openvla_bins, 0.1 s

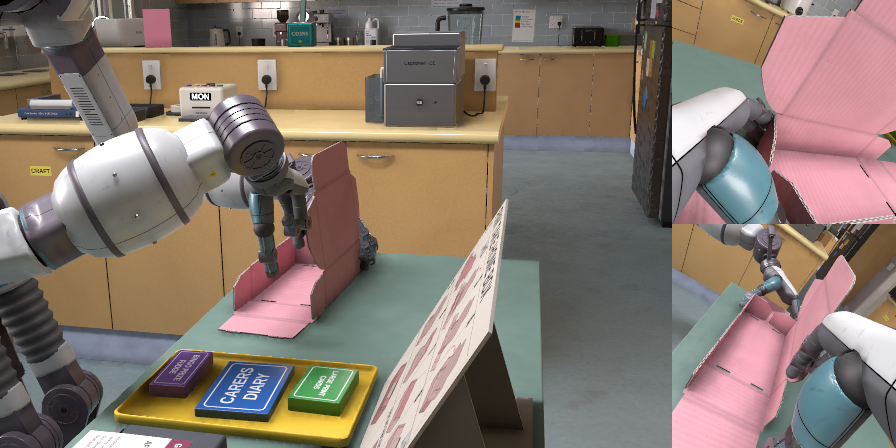R -79 42 1230, 8 92 38, 36 -38 85, 53, tips 21 8 153, 21 108 155, 8 54 93. L -20 62 1543, -25 73 -63, -95 -5 32, 119, tips 22 18 148, 30 -136 147, 7 -136 153. Base. Camera 1269, -2 -97 -26

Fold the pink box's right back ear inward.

142 128 125 128 128 128 114 128 128 128 128 128 128 128 128 128 128 128 128 128 128 128 254 128 128 128 128 128 128 128 128 128 128 128 128
